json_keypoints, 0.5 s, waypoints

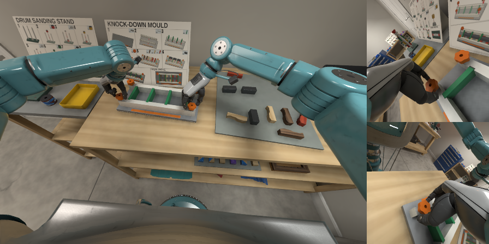R 522 -6 901, 0 0 -100, -43 90 0, 24, tips 15 20 124, 15 74 126, 6 43 74. L 555 324 902, 0 0 -100, -20 -98 0, 24, tips 15 -20 124, 15 -74 126, 6 -43 74. Base. Camera 164 5 1290, 57 4 -82, 7 -100 0
{"right": {"points": [521.9, -5.8, 1021.3, 531.3, -25.4, 901.3, 512.3, 14.1, 901.4], "thumb": [15.1, 19.8, 124.3], "index": [15.4, 73.7, 125.9], "middle": [6.2, 43.4, 74.5]}, "left": {"points": [555.1, 323.8, 1022.4, 550.7, 302.7, 902.3, 559.7, 345.9, 902.5], "thumb": [15.1, -19.6, 124.5], "index": [15.2, -74.0, 125.8], "middle": [6.3, -43.3, 74.3]}, "base": [0.0, 0.0, 0.000]}

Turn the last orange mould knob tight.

{"right": {"points": [521.2, -5.2, 1021.3, 541.7, -16.0, 901.4, 501.9, 4.8, 901.2], "thumb": [14.7, 19.8, 124.6], "index": [15.0, 74.2, 126.0], "middle": [6.2, 43.4, 73.8]}, "left": {"points": [555.5, 324.0, 1021.8, 552.1, 302.3, 901.8, 559.2, 346.5, 901.9], "thumb": [14.7, -18.9, 124.7], "index": [15.1, -74.2, 125.8], "middle": [6.3, -43.2, 73.5]}, "base": [0.3, 0.3, 0.000]}
